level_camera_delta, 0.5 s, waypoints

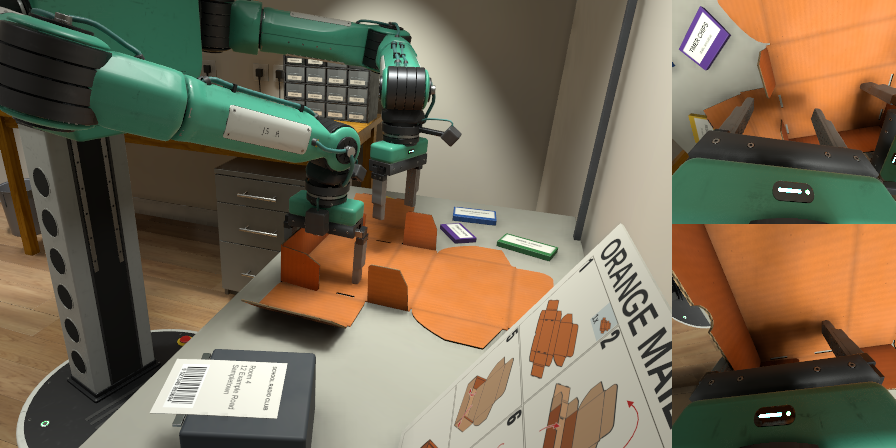R -10 397 747, -2 100 1, 93 2 -38, 107. L 117 330 866, 0 100 -1, -67 -1 -74, 86. Base. Camera 1213, 1 39 92, 100 -3 0

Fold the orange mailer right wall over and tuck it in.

R498517500502500506499 L530484500499584503500 B500500500
